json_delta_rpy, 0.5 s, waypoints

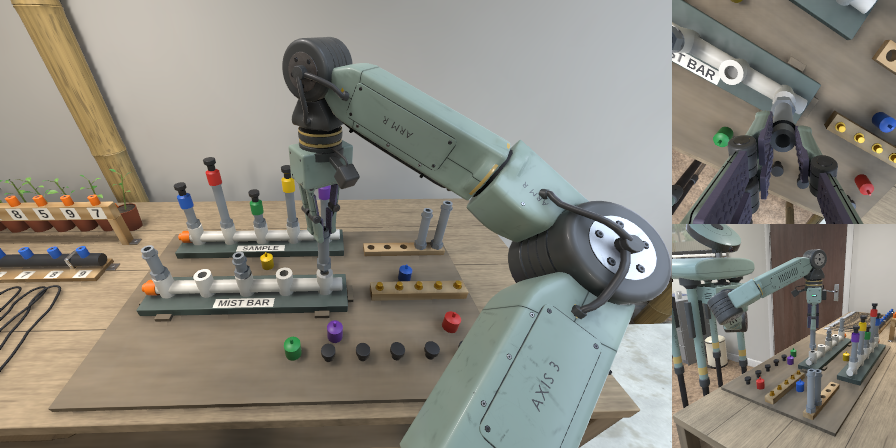R 646 24 199, 0 0 -100, 53 -85 0, 18. Base. Head 0 35. Camera 244 0 489, 82 0 -58, 0 -100 0

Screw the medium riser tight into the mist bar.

{"arm": {"position": {"x": 1.0, "y": -0.9, "z": -12.7}, "rotation": {"roll": 0.0, "pitch": 0.0, "yaw": -0.1}, "grip": 0.13}, "base": {"forward": -0.1, "left": 0.0, "turn_left": 0.0}, "head": {"pan": 0.1, "tilt": -0.1}}
